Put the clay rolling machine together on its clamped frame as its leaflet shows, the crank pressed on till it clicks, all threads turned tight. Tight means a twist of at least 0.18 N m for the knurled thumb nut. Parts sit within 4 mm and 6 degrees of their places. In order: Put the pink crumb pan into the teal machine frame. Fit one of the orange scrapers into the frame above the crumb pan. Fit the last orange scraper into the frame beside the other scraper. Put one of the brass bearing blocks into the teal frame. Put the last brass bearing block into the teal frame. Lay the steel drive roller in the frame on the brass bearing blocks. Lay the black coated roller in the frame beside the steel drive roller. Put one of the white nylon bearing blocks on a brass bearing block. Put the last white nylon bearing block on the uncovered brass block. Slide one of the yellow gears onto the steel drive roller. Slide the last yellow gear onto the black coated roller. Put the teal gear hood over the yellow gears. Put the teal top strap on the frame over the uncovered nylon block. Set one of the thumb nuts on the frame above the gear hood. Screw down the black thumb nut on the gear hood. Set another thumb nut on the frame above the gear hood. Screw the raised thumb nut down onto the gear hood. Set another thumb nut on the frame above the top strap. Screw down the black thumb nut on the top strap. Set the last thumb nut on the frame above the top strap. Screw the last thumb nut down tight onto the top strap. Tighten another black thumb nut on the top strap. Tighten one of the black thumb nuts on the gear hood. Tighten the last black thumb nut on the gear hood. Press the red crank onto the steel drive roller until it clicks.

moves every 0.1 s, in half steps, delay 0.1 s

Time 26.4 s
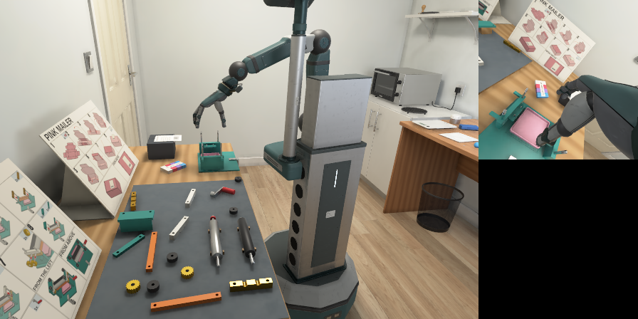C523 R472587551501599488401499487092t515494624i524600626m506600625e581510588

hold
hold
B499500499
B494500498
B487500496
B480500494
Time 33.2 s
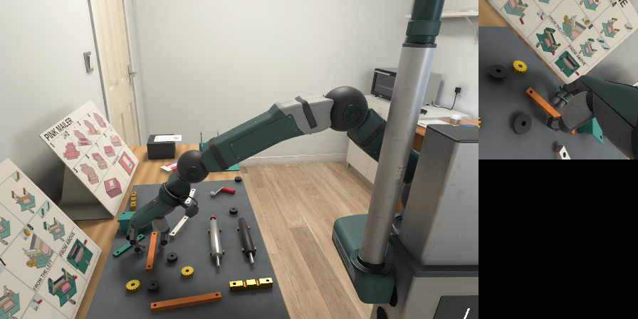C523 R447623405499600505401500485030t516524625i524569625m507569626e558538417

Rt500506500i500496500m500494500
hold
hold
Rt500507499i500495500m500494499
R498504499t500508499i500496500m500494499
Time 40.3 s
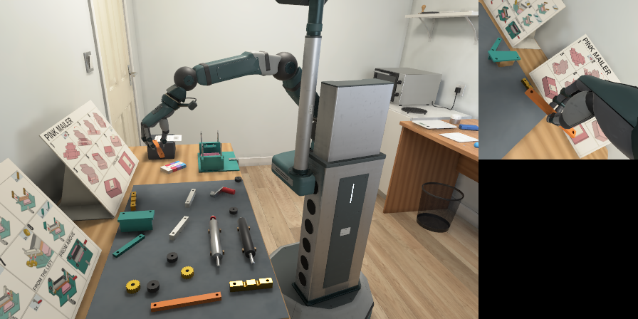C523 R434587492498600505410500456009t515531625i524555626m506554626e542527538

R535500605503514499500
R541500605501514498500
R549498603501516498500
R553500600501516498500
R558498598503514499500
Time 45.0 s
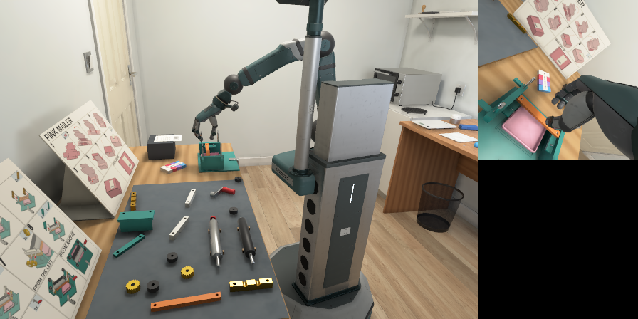C523 R468598549500600510402501482027t515526625i524567625m506568625e577511557

R500458500
R500484500
hold
R499498502
hold
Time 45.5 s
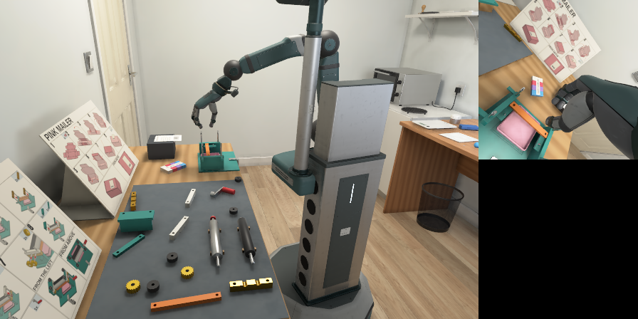C523 R468587549500600510402501482027t515526625i524567625m506568625e581511557

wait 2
Rt500499500i500502501m500499500
Rt500492502i499512503m499492496
Rt500478502i497525502m499479477
Rt500468499i495532499m500477461
Rt501470497i493527496m501486457
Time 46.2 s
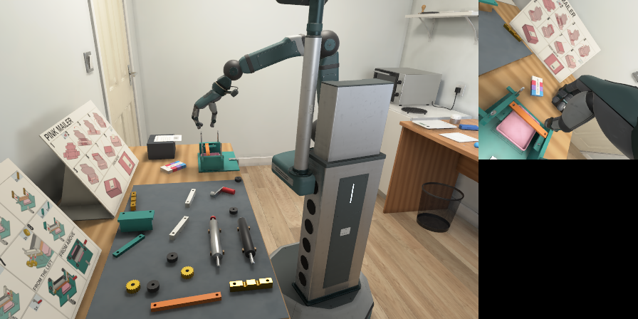C523 R468587549500600510402501482036t515518626i523579628m505558619e581511557

Ri494516496m501496471
Rm500500487
Rt500497499m500499495
hold
Rm500500499 B503500505
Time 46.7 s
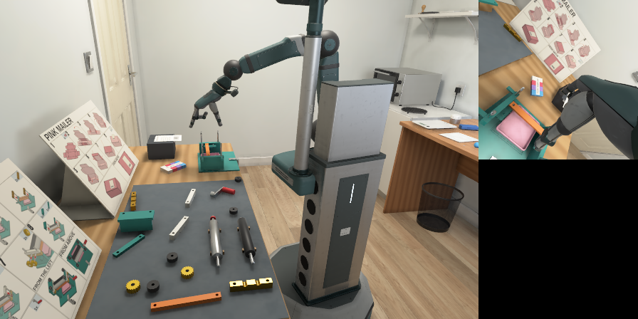C523 R468587549500600510402501482071t515488623i516606624m506544575e581511557

B510500518
R500500500 B519501533
R500500500500498500500 B522501539
B518501531
B508500515
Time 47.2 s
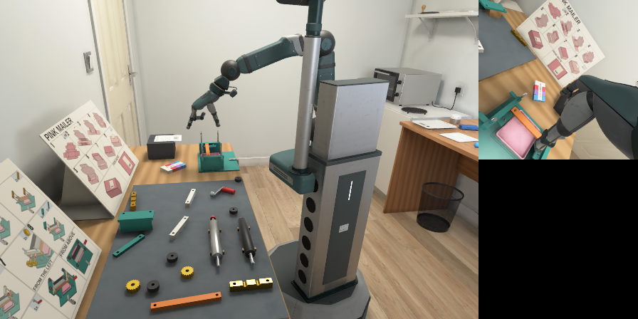C523 R465587544499599510404501472072t515488623i516606624m506544574e576511563

R502500501 B502500509
B499500515
R500500500 B499500529
B500500541
B500500551
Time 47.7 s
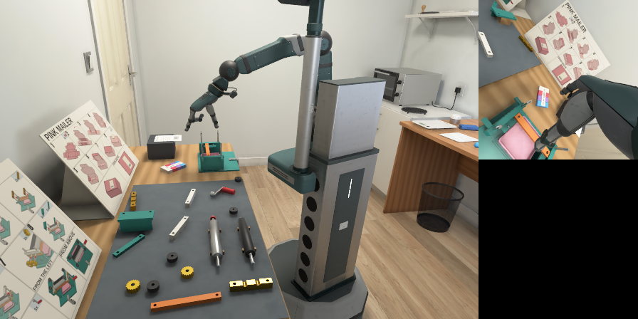C523 R465587536498599510406501465072t515488623i516606624m506544574e575511562

R500500500 B500500559
B500500567
R501500498 B500500573
R500500500 B500500577
B500500579
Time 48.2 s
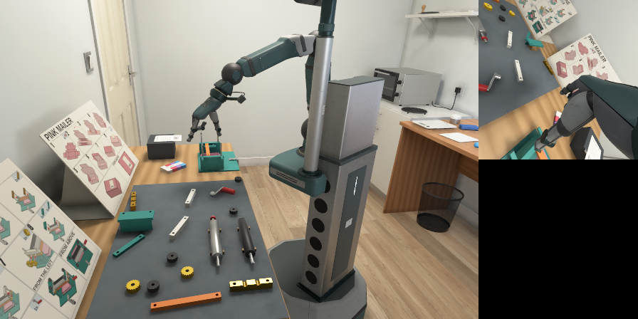C523 R471587510496599509415501447072t515488623i516606624m506544574e573511559

B500500580
B500500579
B500500576
B500500571
B500500565
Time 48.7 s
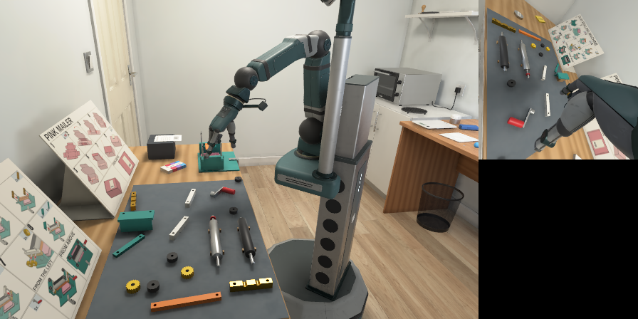C523 R488587477493599508435502424072t515488623i516606624m506544574e572511554

B500500557
B500500548
B500500537
R499500502 B500500526
B500500515
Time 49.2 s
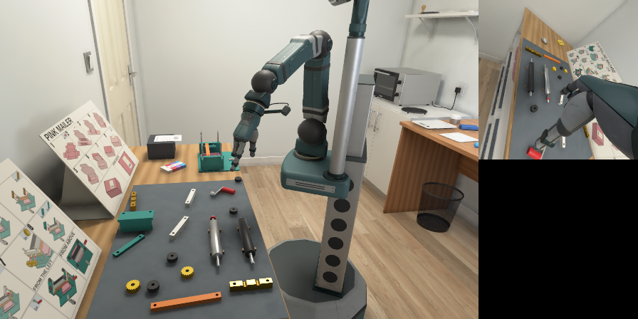C523 R506587457492599506452502412072t515488623i516606624m506544574e572511550

R499500502 B503500505
B511500500
R497500501 B520500499
B520500499
hold
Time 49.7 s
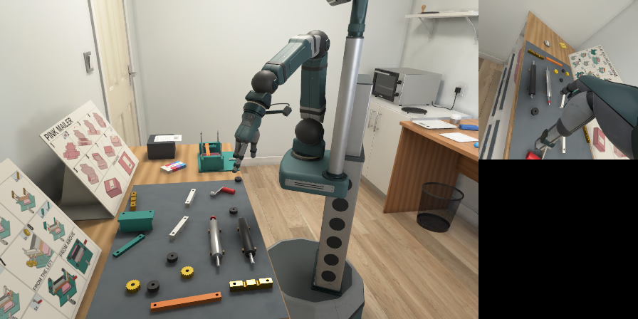C523 R503587457492599506453501412072t515488623i516606624m506544574e568511551

R505498498500500500500
hold
hold
hold
hold
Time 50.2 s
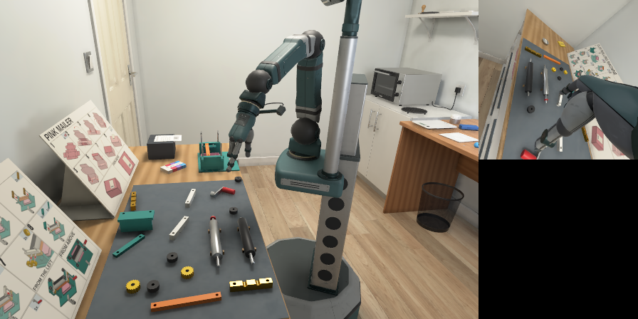C523 R501587458492599506453502412072t515488623i516606624m506544574e565511552

R484500459499490506500t500512502i500493502
R467500419500480513500t500517502i500488502
R462502398501476516500t500515501
R465500400500478515500t500510500i500488500
R469500402499478517500t500509499i500490499
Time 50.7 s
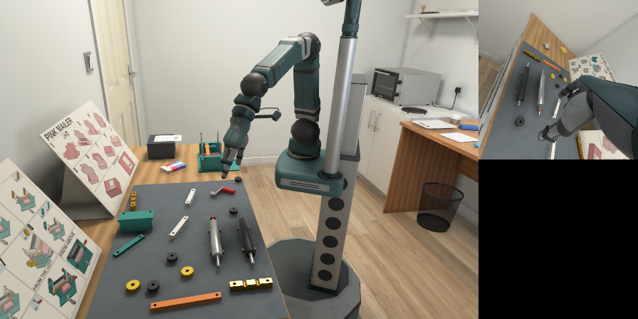C523 R495587444484599506463499407052t515502625i516595626m506544574e559513541

R470502400499476517500t500512500i500489500
R473500397500476520500t500512500i500488500
R475500398498476519500t500511500i500487500
R478500397498476519500t500509500i500488500
R483502395499476522500t500499500i500498500
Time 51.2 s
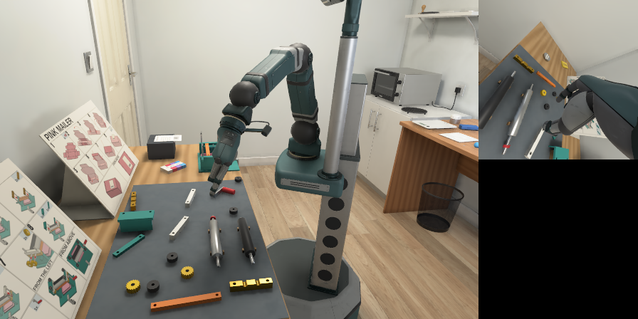C523 R486587415467594500486495401026t515519625i516576625m506544574e547525517

R487502395499474522500t500505499i500494499m500500498
R491506396498474523500t500503500i500497500m501500500
R496522401496476522500m500500501
R500540405497476521500t500502500i500498500m500500501
R504562416497478521500t500509498i500491498m500500498
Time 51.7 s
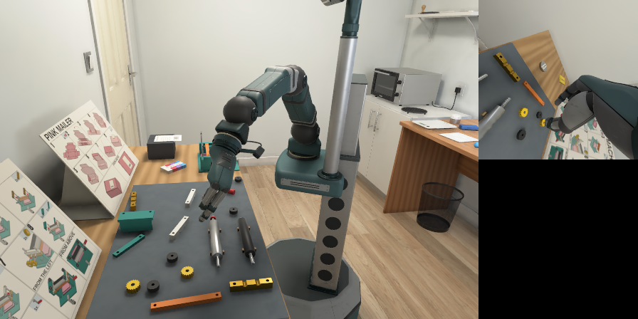C523 R482589390452587492507494400018t515523624i516570625m507544574e542538502

R506576426498480519500t500503499i500497499m500500499
R509582434498482519500t499499500i499501500m500500501
R509580438497484516500m500500501
R506554459497490512500t500497501m500500501
R504522482499494506500
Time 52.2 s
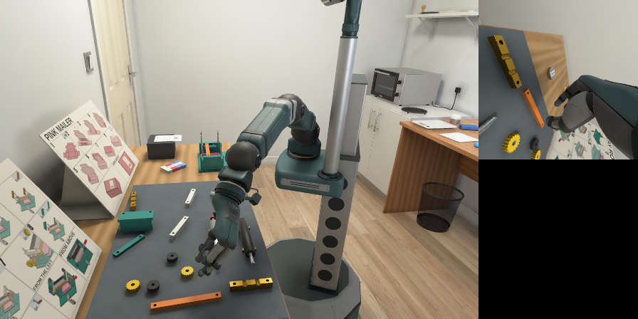C523 R483608371441578482525497403015t515526624i515568625m506544574e539558488

R504502497
R503502499
hold
hold
hold
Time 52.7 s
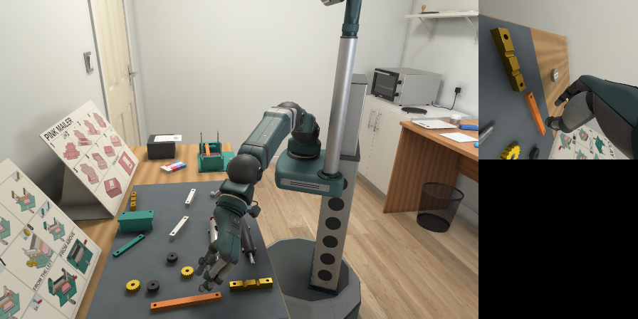C523 R483611368439577480528497404017t515525624i515569625m506544574e539562486

hold
R478518496498504499500
R460536492498506499500
R462544491
R477538493500502500500
R489534499500502500500
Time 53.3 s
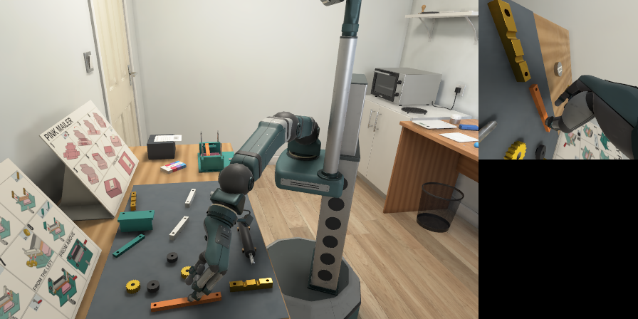C523 R477617367439577481525496403017t515525624i515569625m506544574e536570484

R496532500
R500518500
hold
hold
Rt501506500i500497500
hold
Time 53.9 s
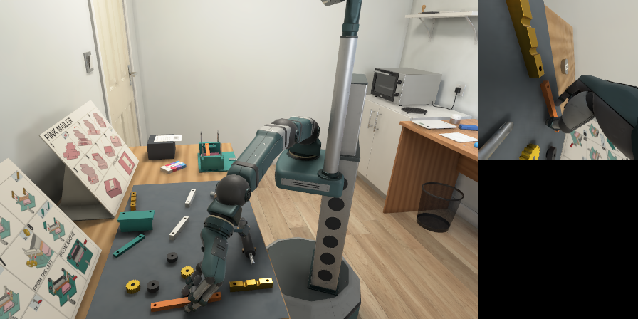C523 R476623366439577482524496403016t514525624i515569625m506544574e535574483

Ri500497500
Rt501506500i500496501
Rt501506500
Ri500495500
Rt502507500i501493500
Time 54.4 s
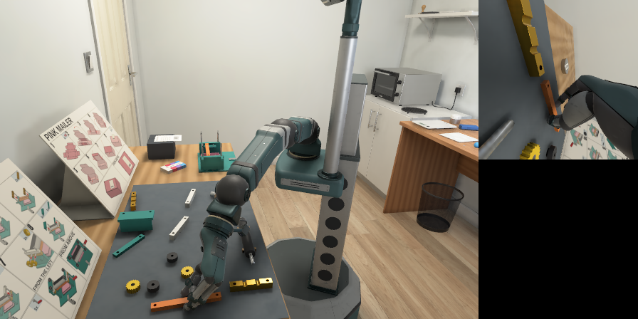C523 R476623367439577482524496403009t513530625i515564626m506543574e535574483

Rt502507499i501493499
Rt502508499i501494500
Rt502504499i500497499
Rt502509497i501492497m500500499
Rt502515495i502487495m500500497
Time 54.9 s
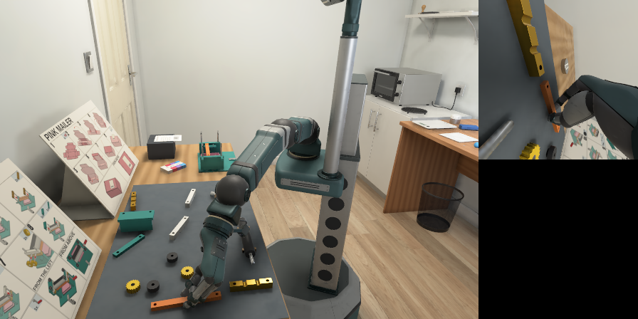C523 R476623367439577482524496403003t514533625i516559626m506543574e535574483

Rt503519494i503484494
Ri503484494m500500497
Rm500500497
Rt503517494m500500497
Rm500500497
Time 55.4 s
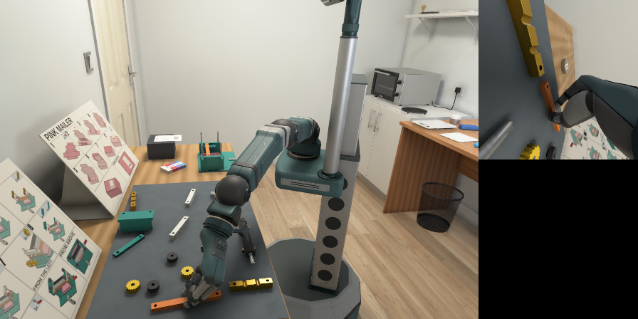C523 R476623366439577481524496403001t514535624i516558625m506544569e535575483

R502498501
R502474501m500500497
R502446501t503514496i502486495m500500497
R501430503t502509497i501491497m500500497
R502428505t502507498i500492498m500500497
R507418512t502508498m500501498
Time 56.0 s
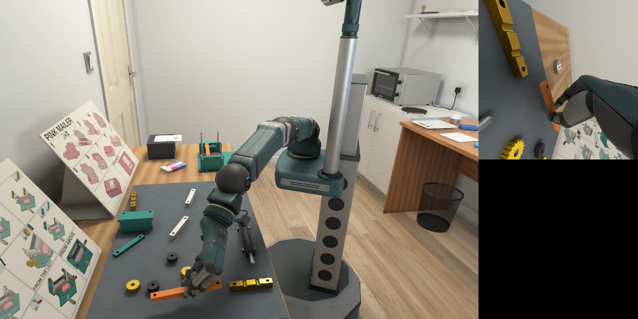C523 R476614367439577482524496403001t514535625i516558626m507544565e536572484

R512408521
R513400528
R512408530
R508438521
R504472511
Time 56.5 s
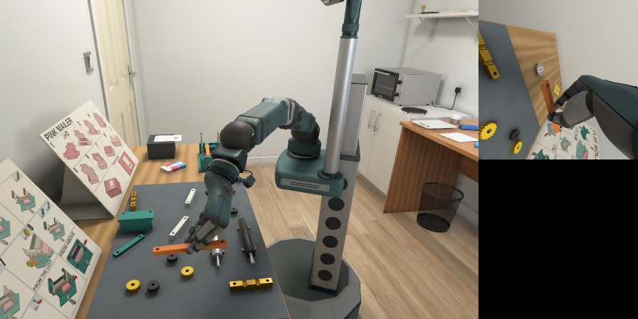C523 R479589373439577481525496403003t514534625i516558626m507545563e538556490

R501494503
hold
hold
hold
hold
hold
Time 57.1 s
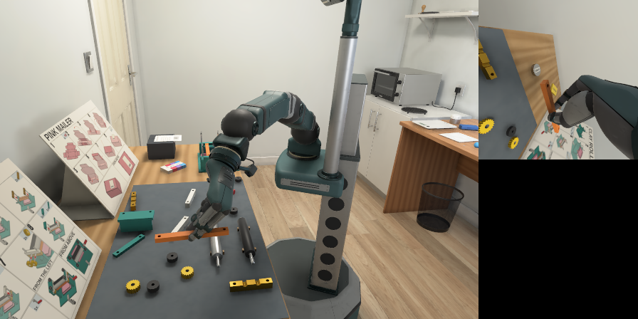C523 R479587373439577482524496403003t514534625i516558626m507545563e538555490

hold
B498500496
Rt500508498 B493500490
B488500483
B483500477
R499500502 B479501470
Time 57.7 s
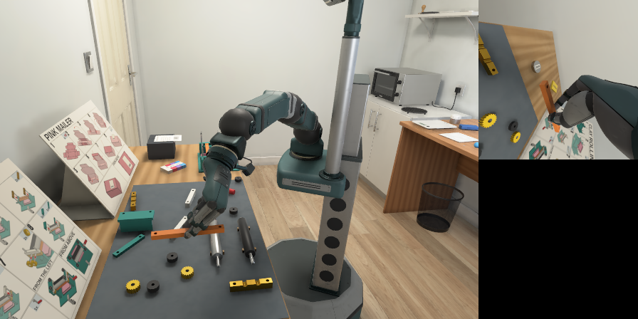C523 R476587376438577484521496402003t513534625i516558626m507545563e539555490

B475501462
R499498502 B470501457
B466501452
B462502445
R497500501 B459502439
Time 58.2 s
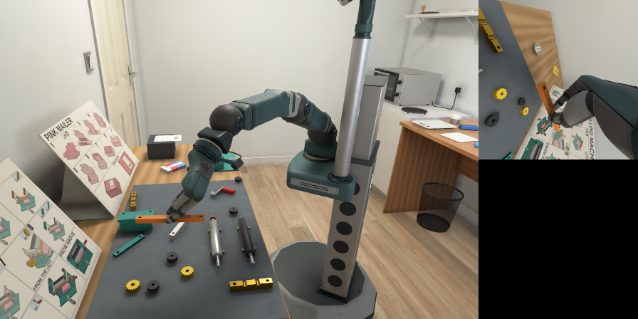C523 R463587391436577495503496400002t513534625i516558626m507545563e545555493

B455503436
B452503432
R501498503 B449503428
B447504424
B445504420
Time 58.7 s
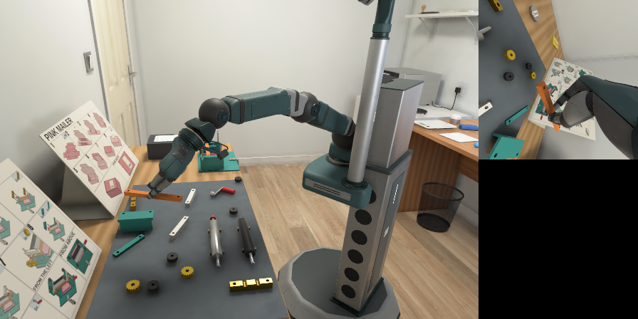C523 R449587414437577510480496402002t513534625i516558626m507545563e552555494

B443505418
B442505418
B441505417
B440505416
R500500500 B440505416
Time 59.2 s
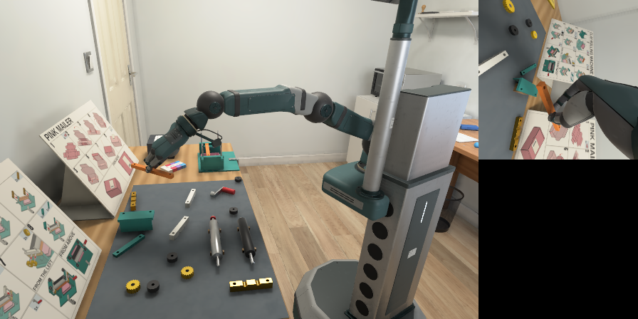C523 R441587449443577529451496413002t513534625i516558626m507545563e563555493

B440505416
B441505417
B442505418
B444505420
B446505423
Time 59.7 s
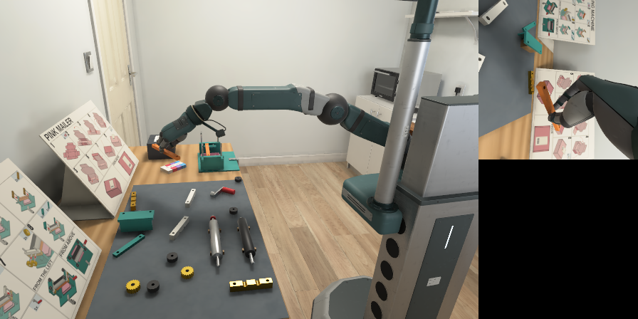C523 R443587484455577545426496432002t513534625i516558626m507545563e573555488

B448504427
B450504431
B453504434
R499500502 B456504438
B460503444
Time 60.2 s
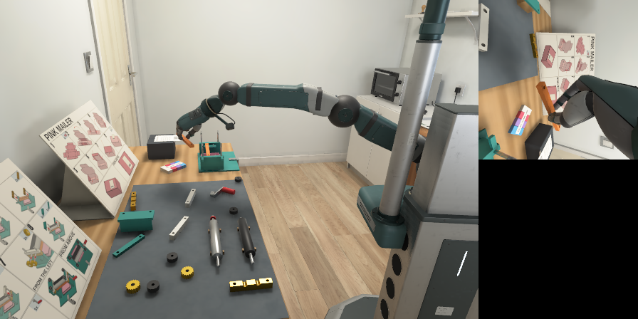C523 R456587516470577556410496457002t513534625i516558626m507545563e582555480

B464503451
R500498500i502491497 B468502457
B472502463
B476502469
R500500500 B480501476
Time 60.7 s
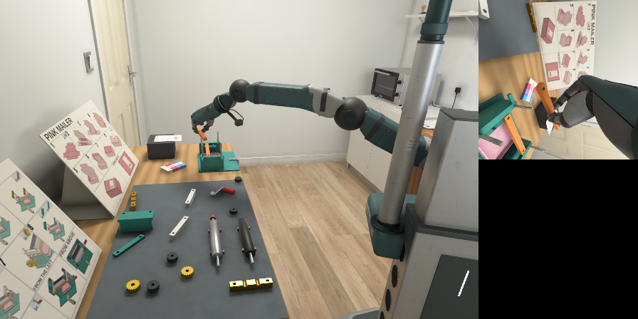C523 R466587531479577560404496472002t513534625i516558626m507545563e584556476

B485501484
R500500496 B490501489
B495501493
hold
hold
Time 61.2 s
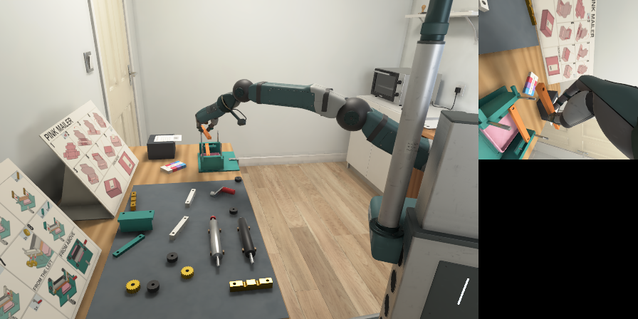C523 R469587533482577561403496476002t513534625i517557626m507545563e585555473

hold
hold
R500498500
hold
hold
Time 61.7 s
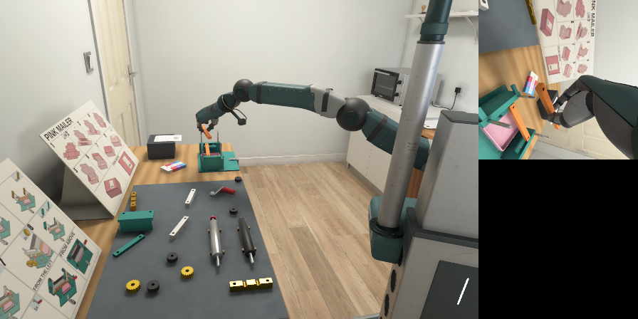C523 R469587534482577561403496477002t513534625i517557626m507545563e585555473

hold
Rt502509497
hold
R502500505 B500500500
R513500535499506502500
R524500566498512504500
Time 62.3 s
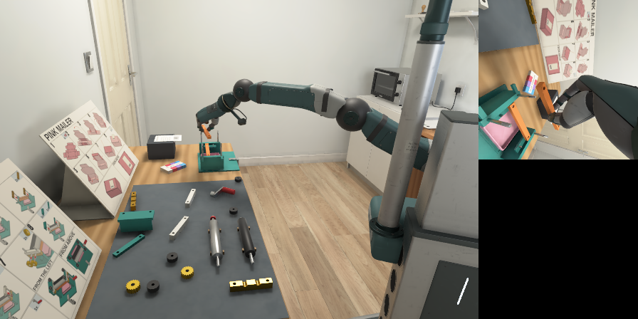C523 R469587534482577561403496477002t514534625i517557626m507545563e585556473

R531506576500512504500
R527518566501510503500
R517532539
R507550514500502500500
R504554502
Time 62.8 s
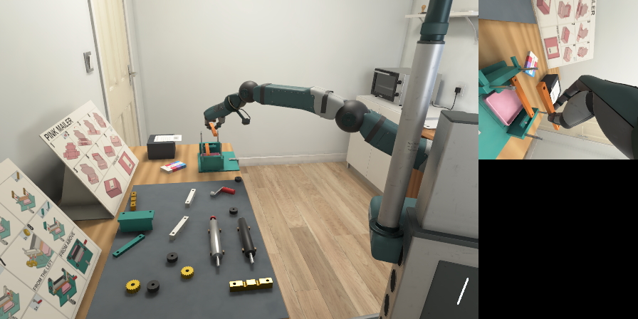C523 R475591550486577563401494486002t514534625i517557626m507545563e587558479

R502556501
R502556501
R500554500
R501536498
R501520498
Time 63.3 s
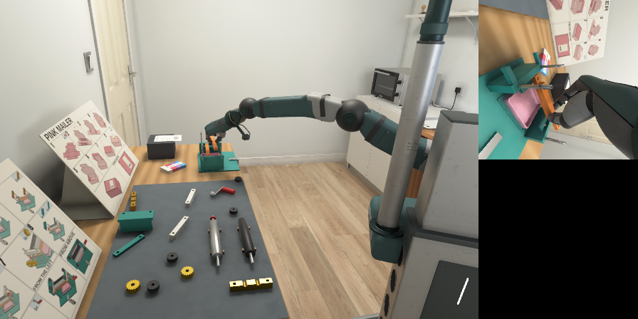C523 R475607550486577563401494486002t514534625i517557626m507545563e587558480

hold
R500502500
hold
hold
hold
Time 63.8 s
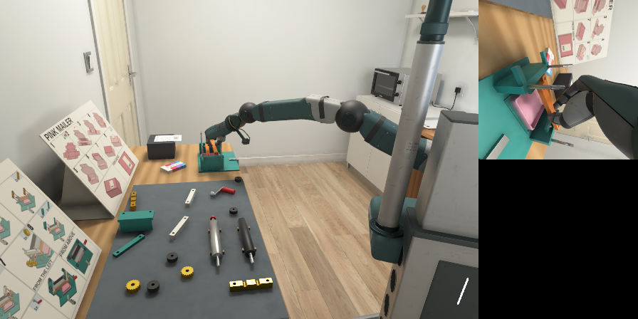C523 R475609550486577563401494486002t514534625i517557626m507545563e587559480

R498502499494502495500
R497504501487504490500
R497510501
R500512500
R503512499
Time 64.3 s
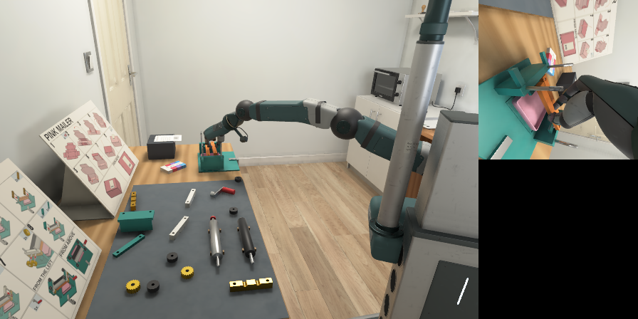C523 R475611550491581558401498488002t514534625i517558626m507545563e584565481

R500514500
Rt503510498i501490497
R500508500498500499500t503511497i501489496
Rt504513496i502487495
Rt504515495i502486494m500500499
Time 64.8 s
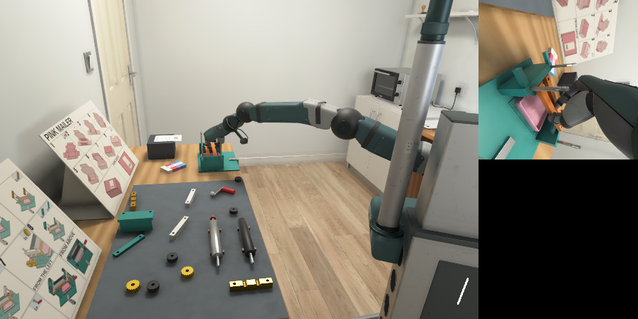C523 R475612550491581558401498488002t513534625i516557626m507545563e584565481

R502506501t504517495i503484494
R502498501
R500490500i503484494
R500488500i502483493
R500486500500500500500t502511497i501488496
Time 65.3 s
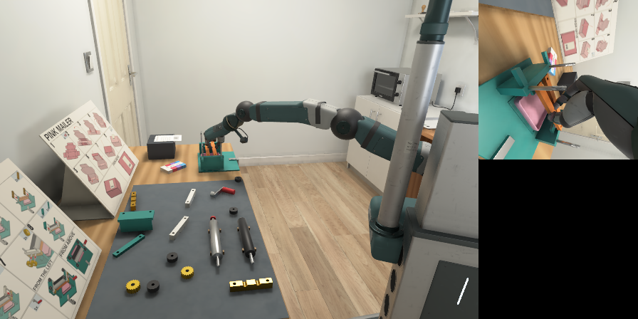C523 R475611550491581558401498488002t514535625i517558626m507545563e584565481

Rt502507498i501492497
Rt501506498i501497499
Rm500500501
Rt499501501i499502502m500499512
hold
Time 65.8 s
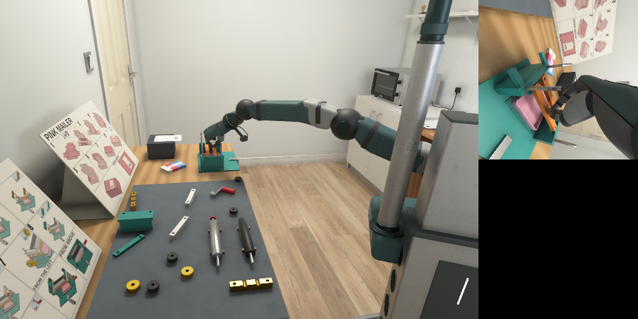C523 R475609550492581558401498488000t515541623i517552624m507545563e584565481

Rt500502501
R500494500t500494501i499504501
R500474500t501486500i499514500
R503452499
R504440497
